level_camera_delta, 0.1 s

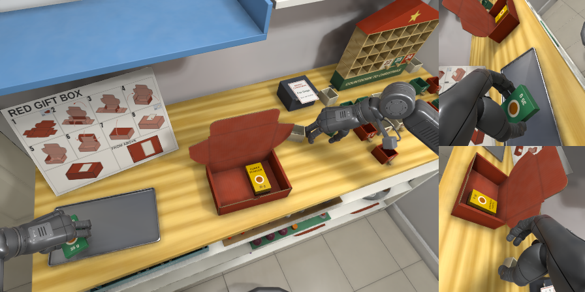R 320 629 457, 0 99 16, -100 -1 9, 44, tips 15 17 124, 24 76 125, 6 76 125, -10 40 66, -22 39 59. L -361 682 175, -10 98 18, -86 0 -51, 50, tips 16 -14 124, 24 -79 125, 7 -78 126, -10 -43 56, -22 -42 51. Base. Camera 795, 1 83 56, 100 -2 0

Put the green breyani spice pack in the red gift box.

R496495504494504512500t500500500i500500500m500499500r500500499l500500500 L545493518500504500485t500491499i500505500m500505499r500500500l500500500 B500500500
